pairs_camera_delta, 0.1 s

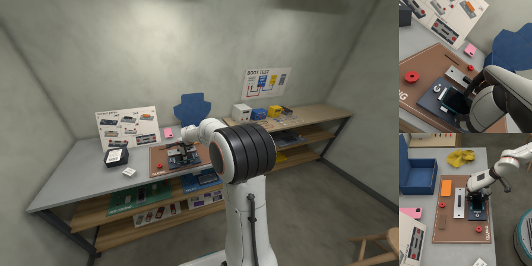R -105 159 891, 0 84 55, -31 -52 80, 33, tips 21 30 177, 21 103 178, 9 64 89, -14 61 79, -31 59 72. Camera 677, 0 -83 -55

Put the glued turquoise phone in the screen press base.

position x=+0 y=+1 z=+1 grip=-15 thumb thumb_x=+1 thumb_y=+13 thumb_z=-2 index index_x=+1 index_y=-13 index_z=-3 middle middle_x=+0 middle_y=+0 middle_z=+0 ring ring_x=-1 ring_y=+0 ring_z=+0 little little_x=+1 little_y=+0 little_z=+0
